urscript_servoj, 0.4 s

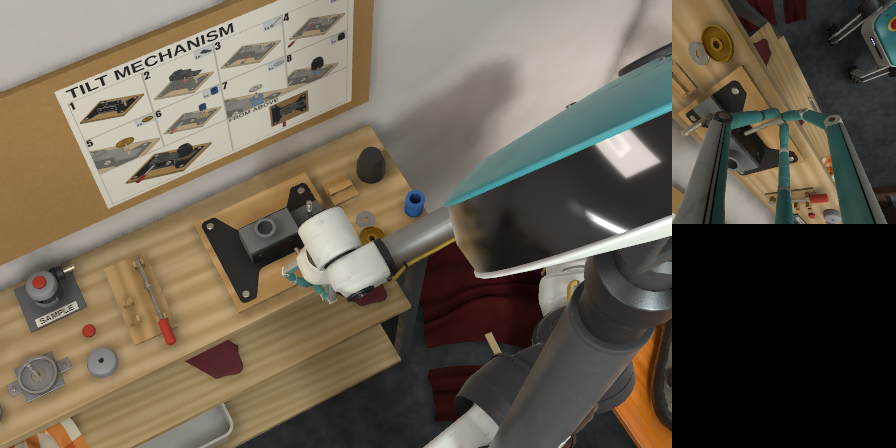R joints 57 45 -89 123 47 -84 -29, 478 -135 53, 19 -3 -98, -33 94 -9, 10, tips 0 -15 199, 3 2 199, -13 8 199. Torso joints 434. Base. Camera -82 255 1610, 36 -28 -89, -62 -79 0
servoj([0.9961, 0.7927, -1.5595, 2.1539, 0.8118, -1.4643, -0.5077])
rq_move(241)
set_thumb([0.000, -0.015, 0.199])
set_index([0.003, 0.002, 0.199])
set_middle([-0.013, 0.008, 0.199])
set_torso([0.434])
set_base([0.000, 0.000, 0.0000])

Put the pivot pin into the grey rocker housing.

servoj([0.9881, 0.7852, -1.5627, 2.1033, 0.8052, -1.4341, -0.5354])
rq_move(255)
set_thumb([0.000, -0.007, 0.197])
set_index([-0.001, -0.001, 0.196])
set_middle([-0.004, 0.000, 0.195])
set_base([0.000, 0.000, -0.0002])
